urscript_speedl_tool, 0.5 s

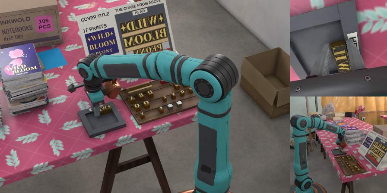R -210 1345 1430, 0 100 0, -41 0 91, 30. Camera 1378, 0 66 75, 100 1 0

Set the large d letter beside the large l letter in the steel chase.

speedl(in_tool([-0.027, 0.002, -0.040, 0.00, 0.00, 0.00]), a=5)
rq_move(188)
